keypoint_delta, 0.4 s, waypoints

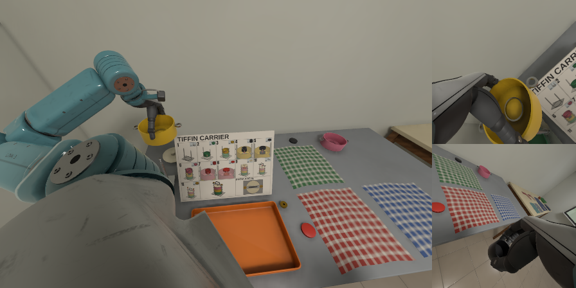R 442 430 -68, 0 100 0, 82 0 57, 37, tips 15 19 124, 21 71 125, 4 70 125. L -209 300 428, 0 100 -8, 6 -8 -99, 96, tips 16 24 117, 21 -111 120, 4 -109 125. Base. Head 55 42. Camera 631, 0 67 74, 100 0 0

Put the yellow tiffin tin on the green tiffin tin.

R500500500511500508488500491t501517496i499490498m501494498 L517500505t496483505i499518505m501520502 B499500516 E500500
